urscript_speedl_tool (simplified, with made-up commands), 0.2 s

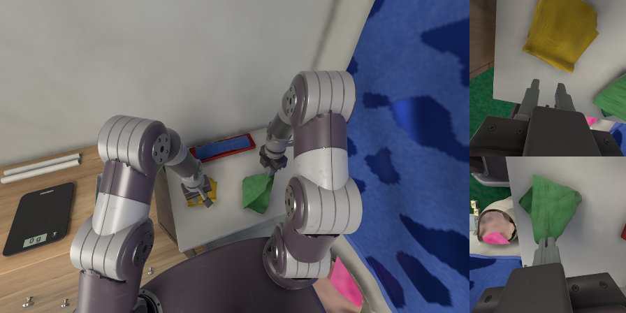R 134 642 422, 0 100 -1, -51 1 86, 2. L -135 716 348, 1 100 5, 91 -3 41, 30. Base. Head -20 52. Camera 826, 0 79 61, 100 0 0

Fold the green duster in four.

right: speedl(in_tool([-0.076, -0.008, -0.030, 0.00, 0.02, -0.24]), a=5)
right: rq_move(254)
left: speedl(in_tool([0.000, 0.000, 0.000, 0.00, 0.00, 0.00]), a=5)
left: rq_move(175)
set_base([0.000, 0.000, 0.00])
set_head([0.00, 0.00])
